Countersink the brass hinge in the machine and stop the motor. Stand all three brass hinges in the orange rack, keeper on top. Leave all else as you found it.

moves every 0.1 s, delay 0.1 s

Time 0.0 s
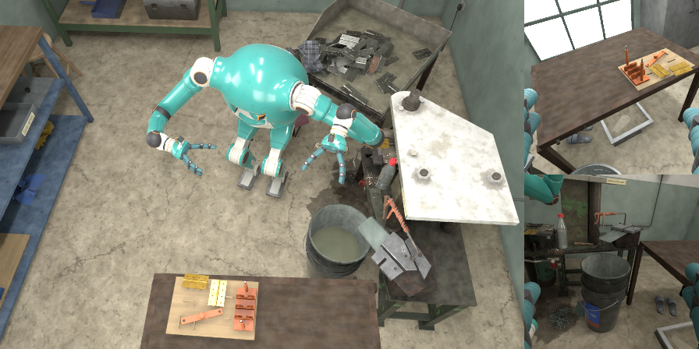C558 R433835473593517468470485406126t500425646i512574647m488574647e369861557 L548798432463545419415518549126t500575645i512426647m488426647e611832497

hold
B500499502
B501496508
B503492517
B504487526
B505483534
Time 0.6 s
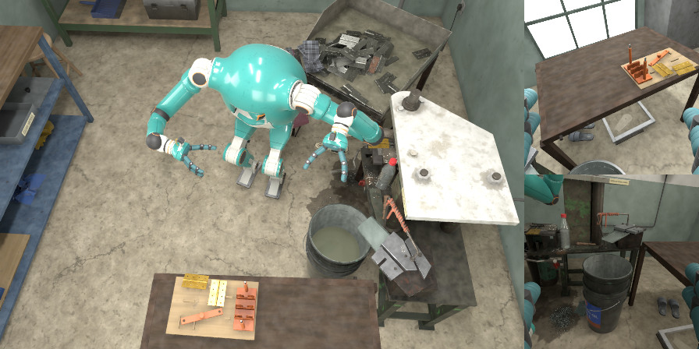C558 R435835471594517471474485405126t500425646i512574647m488574647e368861554 L551798434466545418413518546126t500575645i512426647m488426647e611832501

B506480541
B507477547
B508474554
B510471560
B511469565
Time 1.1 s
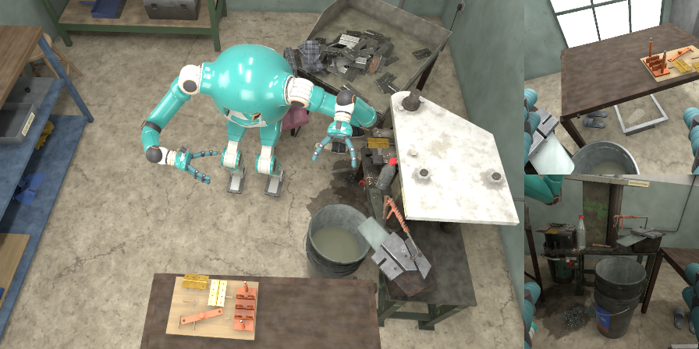C558 R440835463598517488491485402126t500425646i512574647m488574647e360861535 L561798448481545413406518530126t500575645i512426647m488426647e609832522

B511467568
B511465571
B512464574
B513464576
B513464576
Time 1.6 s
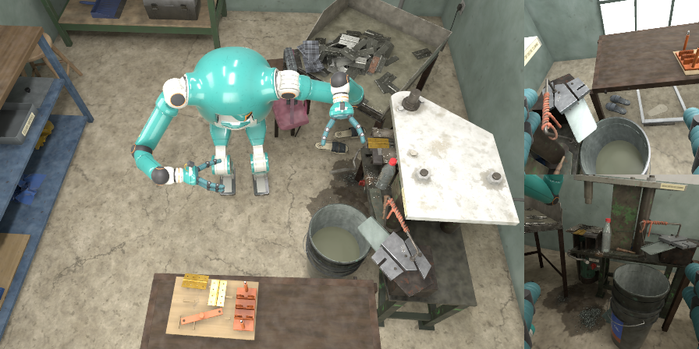C558 R450835453597517515518485403126t500425646i512574647m488574647e354861501 L571798471505545411402518503126t500575645i512426647m488426647e597832554

B513464575
B512464574
B511465572
B511467568
B511470564
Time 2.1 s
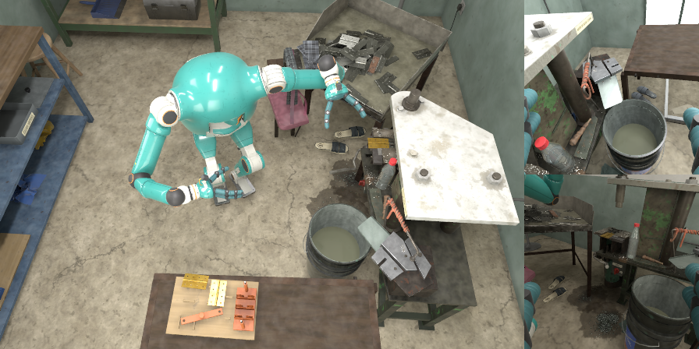C558 R464835445589517542545485412126t500425646i512574647m488574647e359861464 L575798496530545416405518476126t500575645i512426647m488426647e576832584

B510472559
B508474553
B507477546
B506481539
B505485532
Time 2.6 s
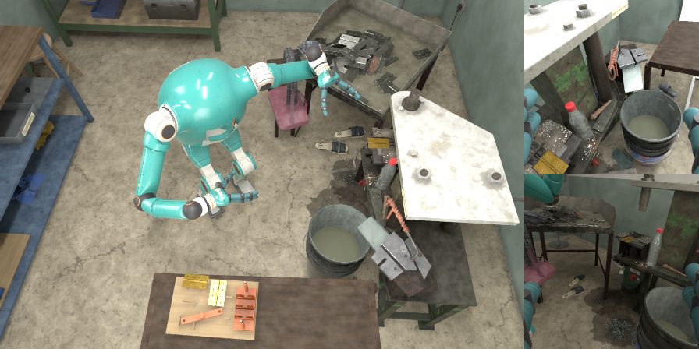C558 R475835442578517560562485423126t500425646i512574647m488574647e369861437 L573798515547545424412518457126t500575645i512426647m488426647e555832602

B503488525
B502492516
B501496508
B501500505
B503501510
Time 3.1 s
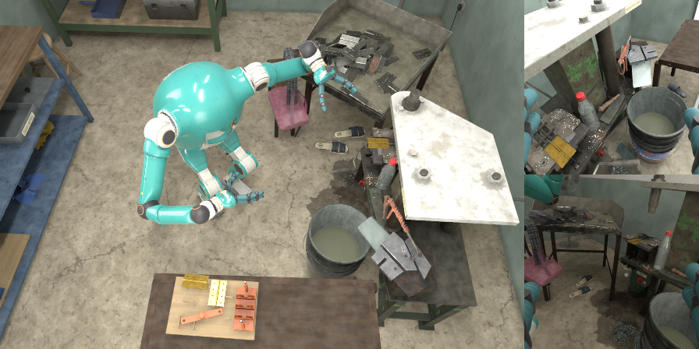C558 R479835442574517565567485427126t500425646i512574647m488574647e374861428 L572798521552545427415518450126t500575645i512426647m488426647e546832608

B506501519
B509501529
B512501539
B515501547
B517502554
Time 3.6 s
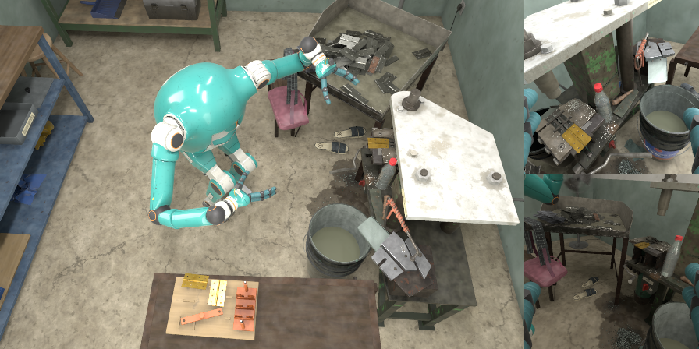C558 R493835445567517572574485435126t500425646i512574647m488574647e387861422 L576798534559545433421518442126t500575645i512426647m488426647e543832616

B519503561
B521503567
B522503571
B523503575
B524504577
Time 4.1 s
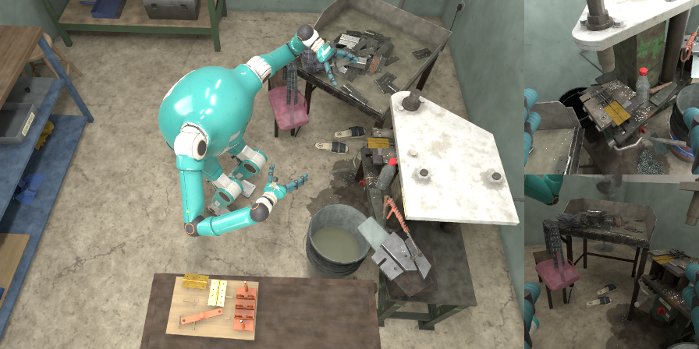C558 R523835457547517587588485455126t500425646i512574647m488574647e425861409 L582798564574545450438518424126t500575645i512426647m488426647e530832635

B524504579
B524504580
B524504579
B524504577
B523503574
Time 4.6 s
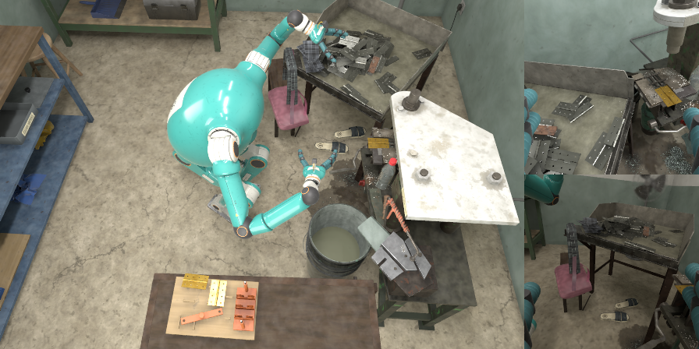C558 R554835483518517597598485484126t500425646i512574647m488574647e475861407 L578798602586545475463518409126t500575645i512426647m488426647e507832653

B522503570
B520503564
B518503558
B516502551
B513501544
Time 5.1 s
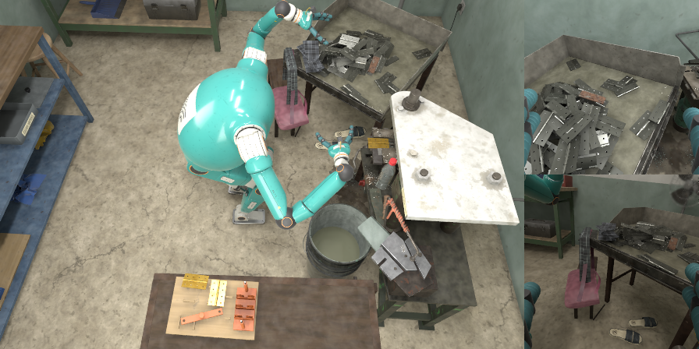C558 R574835509494517598598485509126t500425646i512574647m488574647e517861417 L567798631589545497487518403126t500575645i512426647m488426647e485832663

B511501535
B508501526
B505501517
B502500508
hold
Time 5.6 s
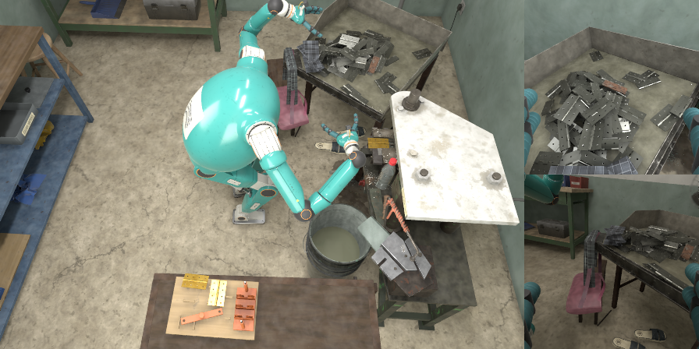C558 R580835522483517597597485519126t500425646i512574647m488574647e536861425 L560798642589545506498518402126t500575645i512426647m488426647e473832666

hold
hold
hold
R500498500 L500498500
R500492500e500492500 L499492500e499493500
R500483500e499483501 L499483500e498485500
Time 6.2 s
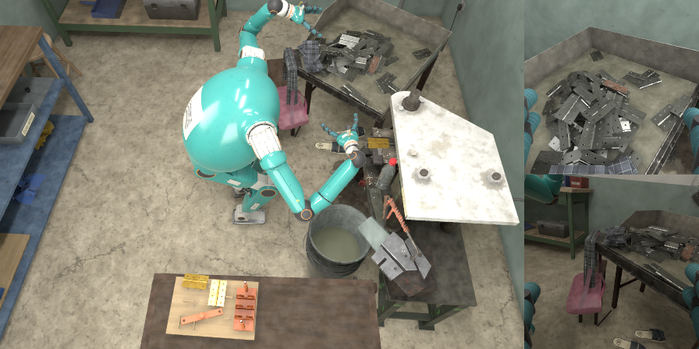C558 R579835522483517597597485519126t500425646i512574647m488574647e536861425 L560798642589545506498518402126t500575645i512426647m488426647e473832666

R500478500500500499500e499478501 L499478500500500499500e498478500
R500477500e500478501 L500477500e499477501
R500479500e500480501 L501479500e500477501
R500485500500500501500e498483501 L501485500500500501500e499482500
R500494500e497491501 L501493500e499490499
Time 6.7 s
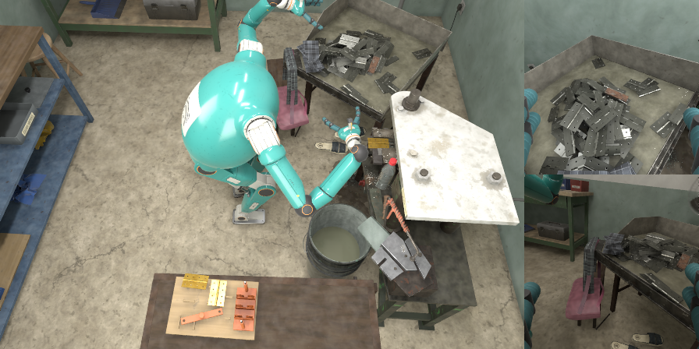C558 R579823522484517597597484519126t500425646i512574647m488574647e536850426 L560786642589544506498518402126t500575645i512426647m488426647e472821666

hold
L500501500
hold
hold
hold
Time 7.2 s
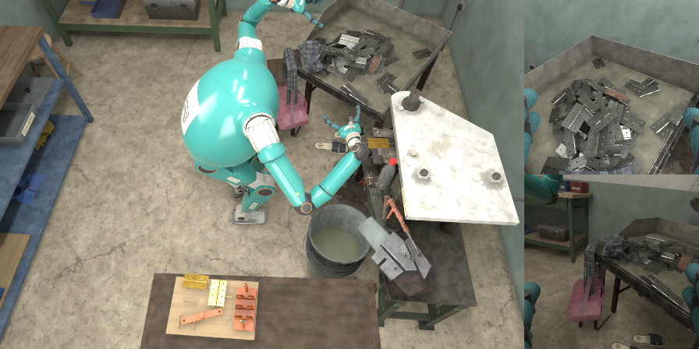C558 R579822522483517597597485519126t500425646i512574647m488574647e536847426 L560785642589545506498518402126t500575645i512426647m488426647e472818666

hold
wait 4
R499508497499501502500t500502500i500498500m500498500 L504508494491502508500
R497516493498502503500t500511500i500489500m500489500 L508516487481504515500
R496519491497503503500t500512500i500488500m500488500 L509518484478504518500
R496519492497503503500t500510499i500489499m500489499 L508519483478503520500
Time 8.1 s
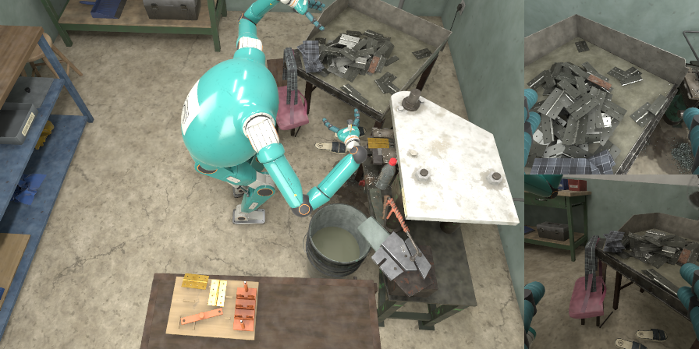C558 R579826520485519597598488517117t500432646i512566647m488566647e533848425 L562789638581558494493499400126t500575645i512426647m488426647e474815667

R496521492497503503500t500507499i500490499m500490499 L507520481477502521500
R496522491496503503500t500506500i500489500m500489500 L506521480476502522500
R496522490496503503500t500506500i500488500m500488500 L505521478475501523500
R495523490496504503500t500506500i500488500m500488500 L504521476475500525500
R495525490495504503500t500508500i500488500m500488500 L502521473475500527500
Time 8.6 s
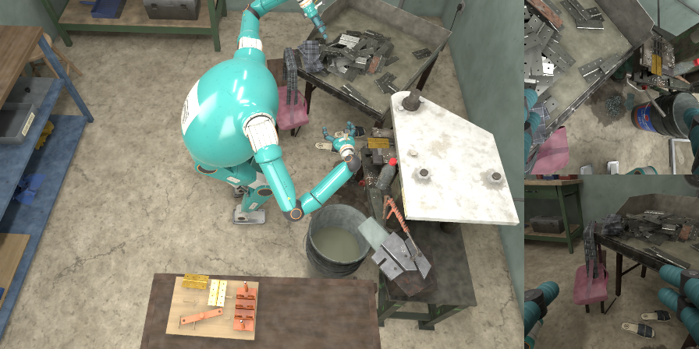C558 R577838515490524596599495512088t500444646i512549647m488549647e524850420 L564801626551576461501453412126t500575645i512426647m488426647e479805670

R495527489495503503500t500508500i500495500m500495500 L501521471474499529500
R495528488494503503500t500509500i500495500m500495500 L500521469473497531500
R494529488494504502500t500509500 L499520467473496532500e513481500
R494529488494505501500t500499500i500499500m500499500 L500518465474495533500
R494529488494505501500t500506499i500492499m500492499 L500517464475494534500
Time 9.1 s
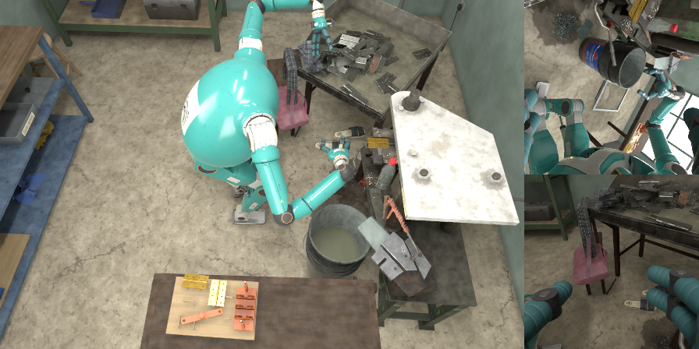C558 R574854509495534594600501505066t500456646i512539647m488539647e515850416 L564813608511565425542429444126t500575645i512426647m488426647e486794670

R494530487492504500500t500505500i500499500m500499500 L502516463475492535500e522523497
R495532487492504499500t500505500 L504515462475490536500e522544495
R495532488491505498500 L507515460476488536500
R495532487491506497500t500501500 L509514460478486537500
R496531487490506495500 L513512461479484536500
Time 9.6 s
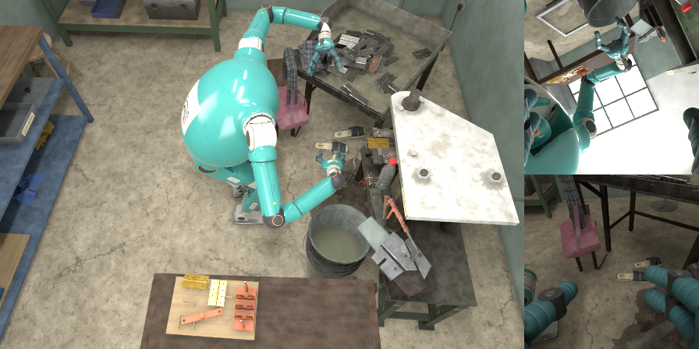C558 R571872502505547588600499495060t500460645i512538646m488538646e505849412 L566820587497525403591460487126t500575645i512426647m488426647e497805668

R496531488490505493500 L518513463480482536500
R497529489490505491500 L523514465481480536500
R498528489489506490500 L526514466483478535500
R499526490488506488500 L528515469485477534500
R499525490488505487500 L530516471486476534500
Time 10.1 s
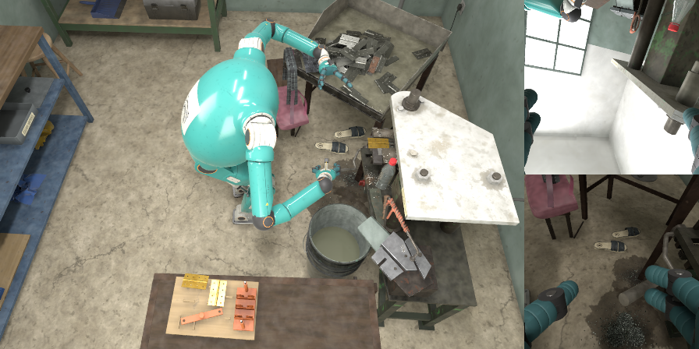C558 R570889495522562575597481486060t500461645i512538647m488538647e494849410 L579827567527496404592529525126t500575645i512426647m488426647e499822663

R500523491489505486500 L530517474487476534500
R501522492489505485500 L530518476488476534500
R502521493489504484500 L528519477490476534500
R502519493488504484500 L525520479493478533500
R502518493488503484500 L520521481495480532500
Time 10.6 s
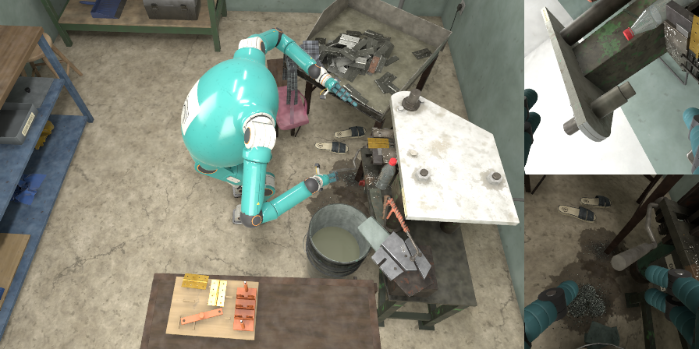C558 R571901490546566559587452486060t500461645i512538647m488538647e482852415 L596839554567508426537583542126t500575645i512426647m488426647e509830656

R502516494489503484500 L516521481496481531500e535507477
R503515495490502485500 L513520482498483529500
R503514495490502485500 L509520483500485528500
R503513495491502486500 L506519484502487527500
R502512496491501487500 L503517485503489525500
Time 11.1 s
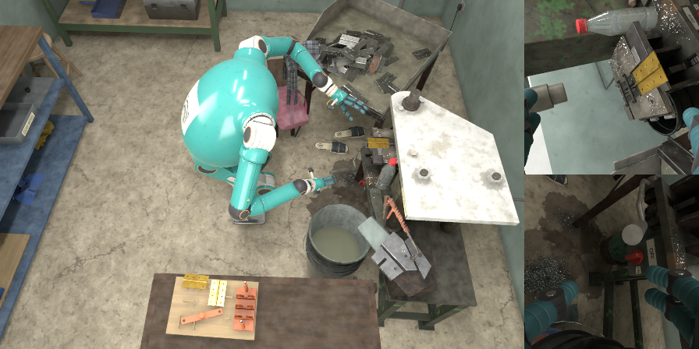C558 R573910487567560544568427495060t500461645i512538647m488538647e469858426 L603851545572546448473588540126t500575645i512426647m488426647e528832643

R502511497491500487500 L500515487505491523500
R502511497492500488500 L498514488506492521500
R502510497492500489500 L496512489507493519500
R502509497492500490500 L495512491508494518500
R502508497493499490500 L494511492510495517500
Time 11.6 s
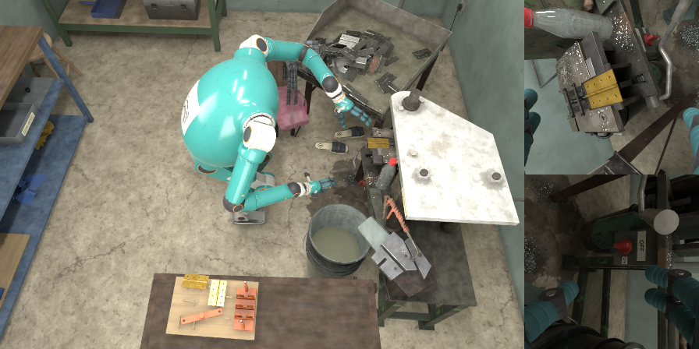C558 R574915485580549535549413507060t500461645i512538647m488538647e463861436 L602860538555576465435565540126t500575645i512426647m488426647e543830628

R502507498494499491500 L494509493510496515500e520488475
R502505499496499494500 L496505495506498509500
hold
L500500500501500501500
hold
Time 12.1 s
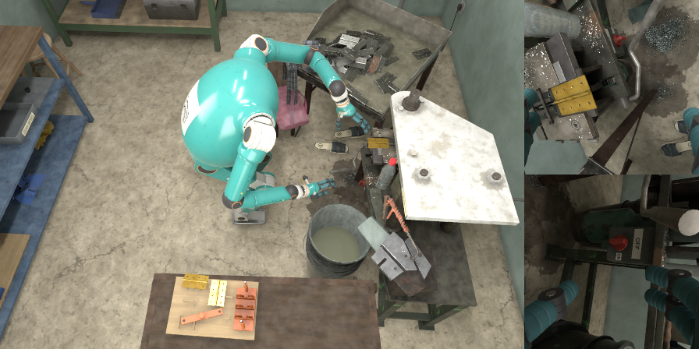C558 R575918484585542533539409515060t500461645i512538647m488538647e461862441 L599863536541588477423547543126t500575645i512426647m488426647e551826618

hold
R504507500 L500521500
R508515501 L500541500
R510518502 L500547500
R510517502 L501543499
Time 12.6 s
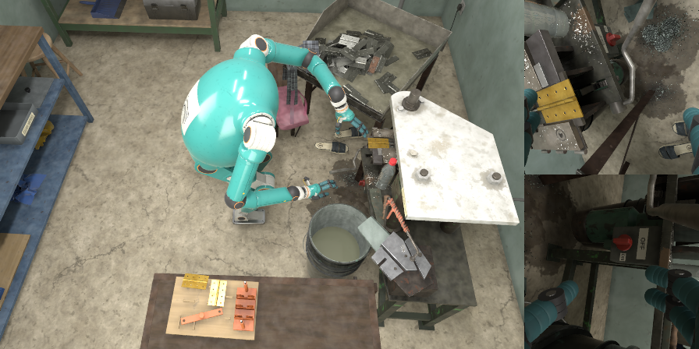C558 R578922484585542533539409515060t500461645i512538647m488538647e464864441 L599875536541589478423546543126t500575645i512426647m488426647e549831618

R509517502 L502537499
R509517503 L505529500
R510517503 L512519499
R510517503 L518510499e505497493
R511516504 L522503499
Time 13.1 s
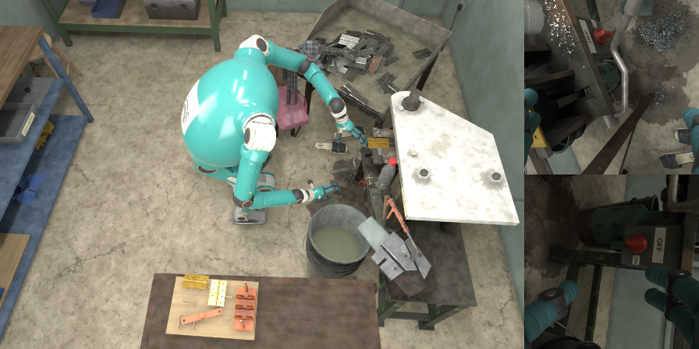C558 R583931485585542533539409515060t500461645i512538647m488538647e472868445 L603891536541589477423546543126t500575645i512426647m488426647e545838615

R512515505 L523501499
R511513506 L523500499
R511511507 L523500499
R511509508 L523500499
R512507509 L522501499
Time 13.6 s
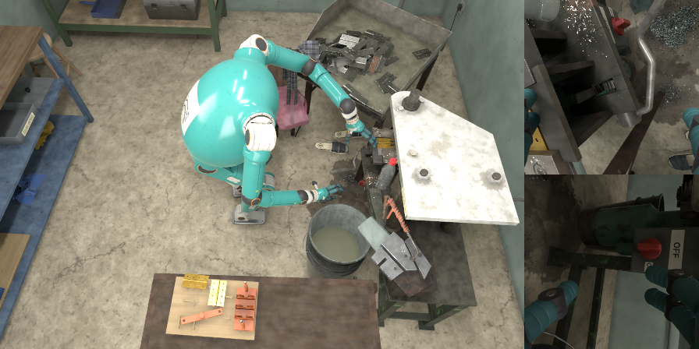C558 R590939489585542533539409515060t500461645i512538647m488538647e481871449 L616891535541588477423547543126t500575645i512426646m488426646e549835610

R512505509499499501500 L520500499
R512504510 L518500499
R510504509500499500500 L515500500
R508504507 L513500500
R507503505 L510501500i500501500m500501500
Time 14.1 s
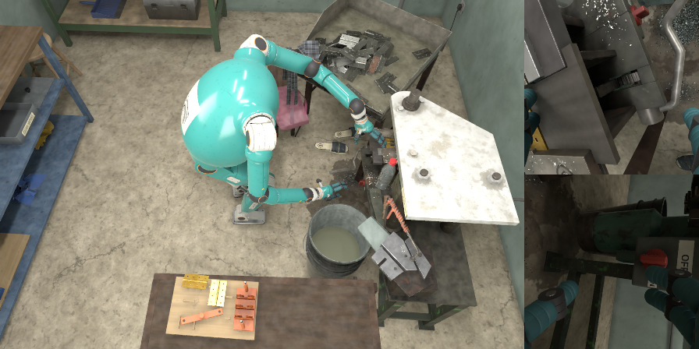C558 R596941493584542533539409516060t500461645i512538647m488538647e488872453 L626891535541588477423547543126t500575645i512426646m488426646e552832603

R505502504 L507501500
L504500500
Li500501501
R500500500 Lm500501501
hold
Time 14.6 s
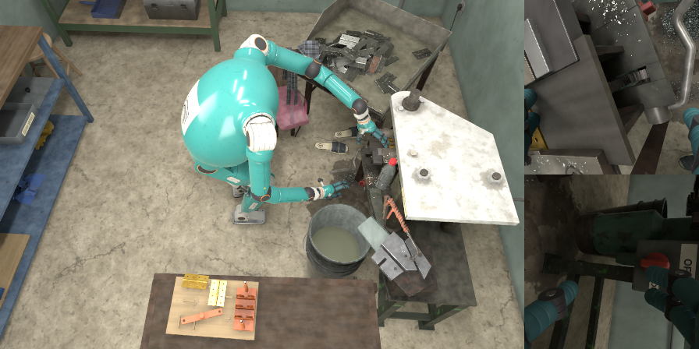C558 R597942495584542534539409516060t500461645i512538647m488538647e491873455 L628891534541588477423547543126t500575645i512426646m488426646e553831601

hold
hold
hold
hold
hold
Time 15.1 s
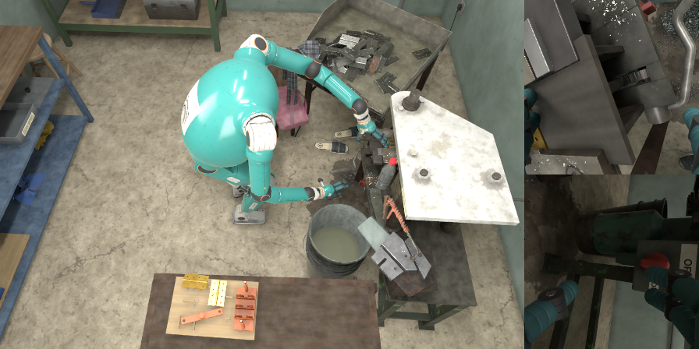C558 R597942495584543534540409516060t500461645i512538647m488538647e491873455 L628891535541588477423547543126t500575645i512426647m488426647e553831601

hold
Li500502500
R502500503 L501501500
R509499513 Lm500502500
R515499522 L501501500
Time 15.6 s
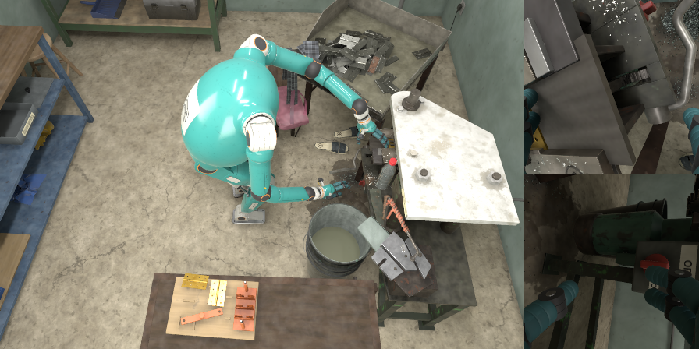C558 R598942496584543533540410516060t500461645i512538646m488538646e491873455 L629891534541588477423547543126t500575645i512426646m488426647e553831601

R517498526
R517499523 L498500501i500500501
R519499517 L488496501
R520500510 L480489501m500501501
R520500504 L477474501e499493520
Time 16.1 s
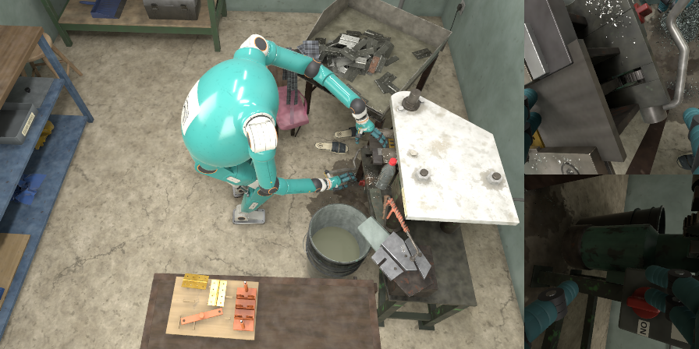C558 R608941507584542534539409516060t500461645i512538647m488538647e500874465 L625890535541588477423547543126t500575646i512426647m488427646e553832603

R517499499501500501500 L478465501m500499500
R509498493504501502500 L483468501i500500499
R501498491507504503500 L489476500
R498496494511506504500 L495488500
R498495494514508506500m500499500 Li500499500
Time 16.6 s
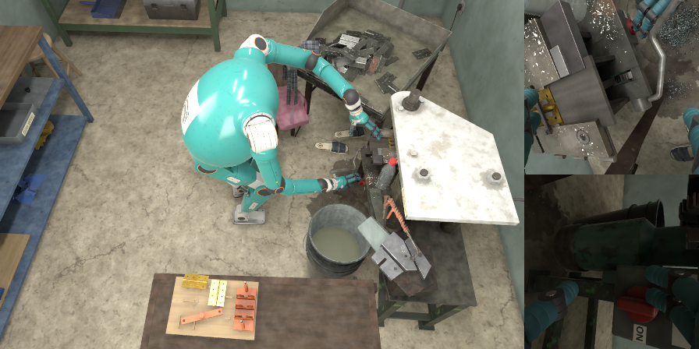C558 R614940506584543534543410507060t500461645i512538647m488539647e507873465 L616875535541588477423547543126t500575646i512427647m488426647e553828611

R498496493516508506500 L500500500
R499499494516508506500
R499502495516509507500
R499504496514508506500
R499505497
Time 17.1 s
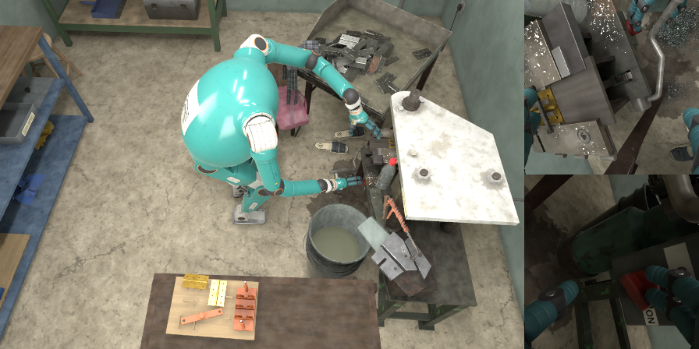C558 R613939504584542534552418475061t500461645i512538647m488539647e505873462 L616875535541588477423547543126t500575646i512426647m488426647e553828611

R497501499502501501500
R493496499m500497499
R486493499
R477494500m500498500
R470496495498499499500m500500501
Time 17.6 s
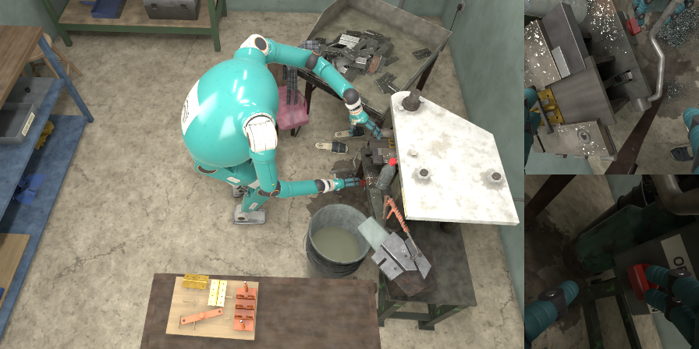C558 R609938504584543534553420471060t500461645i512538647m488537646e501873461 L616875535541588477423547543126t500575646i512426647m488426647e553828611

R468496481493497497500
R469493470489495495500
R469487469488493494500
R471479473487493494500
R474470480488493495500
